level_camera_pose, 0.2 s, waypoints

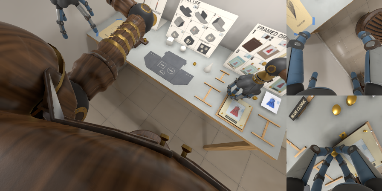R 597 699 338, 0 100 0, -55 0 -83, 20, tips 0 -20 179, 20 -1 179, 0 19 178, -19 1 179. L -359 417 642, 0 100 0, 89 0 -45, 195, tips 0 110 179, 110 0 179, 0 -110 179, -110 0 179. Base. Camera 734, 0 90 43, 100 0 0
R649675335500600500445500417020t500500500i500500500m500500500r500500500 L410604411500600500589500455195t500500500i500500500m500500500r500500500 B500500500

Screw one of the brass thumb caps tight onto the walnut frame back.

R649675334500600500402500478003t500518490i475501484m500475484r526499483 L410604411500600500589500454195
